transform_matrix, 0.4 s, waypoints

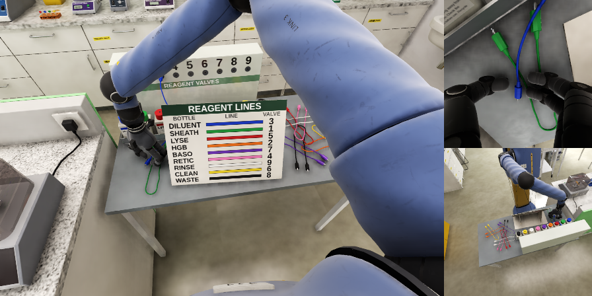R 716 133 805, 0 0 -100, -61 -79 0, 30, tips 0 -27 158, 15 26 160, -15 25 160. Base. Camera 132 -21 1507, 62 -16 -77, -25 -97 0
matrix: 0.793 -0.609 -0.004 0.716 -0.609 -0.793 0.002 0.133 -0.004 0.001 -1.000 0.805; gripper: 0.030; thumb: 0.000 -0.027 0.158; index: 0.015 0.026 0.160; middle: -0.015 0.025 0.160
base: 0.000 0.000 0.000

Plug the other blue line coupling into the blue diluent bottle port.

matrix: 0.793 -0.609 -0.003 0.716 -0.609 -0.793 0.002 0.134 -0.004 0.000 -1.000 0.809; gripper: 0.031; middle: -0.015 0.027 0.161
